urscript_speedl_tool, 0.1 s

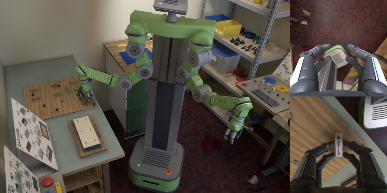R -390 1175 1506, 0 100 0, 93 0 -36, 20, tips 18 -18 147, 18 18 147, -18 18 147, -18 -18 146. L 560 1086 1068, 0 100 0, -72 0 -69, 40, tips 18 28 147, 18 -28 146, -18 -28 146, -18 28 146. Base. Camera 2031, 3 60 80, 100 -4 0

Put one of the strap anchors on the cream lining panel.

speedl(in_tool([0.000, 0.008, 0.032, 0.00, 0.00, 0.00]), a=5) # right
rq_move(213) # right
set_thumb([0.000, 0.000, 0.000]) # right
set_index([0.000, 0.000, 0.000]) # right
set_middle([0.000, 0.000, 0.000]) # right
set_ring([0.000, 0.000, 0.000]) # right
speedl(in_tool([0.000, 0.000, 0.000, 0.00, 0.00, 0.00]), a=5) # left
rq_move(175) # left
set_thumb([0.000, 0.000, 0.000]) # left
set_index([0.000, 0.000, 0.000]) # left
set_middle([0.000, 0.000, 0.000]) # left
set_ring([0.000, 0.000, 0.000]) # left
set_base([0.000, 0.000, 0.00])
